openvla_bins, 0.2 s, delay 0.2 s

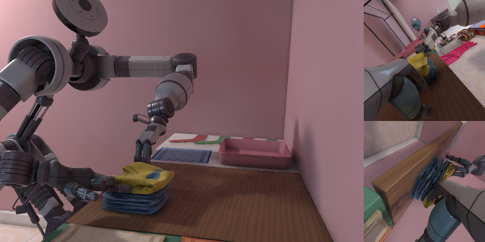R -186 185 941, 89 17 -43, 43 2 90, 85, tips 21 -14 152, 22 128 153, 8 55 93. L -130 169 1242, -6 100 -6, 14 7 99, 40, tips 21 -28 153, 30 -88 154, 6 -88 154. Base. Camera 401, 3 -99 -14

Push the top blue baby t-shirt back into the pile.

128 128 128 128 128 128 181 128 128 128 128 128 128 128 128 128 128 129 128 128 129 128 86 128 128 128 128 128 128 128 128 128 128 128 128
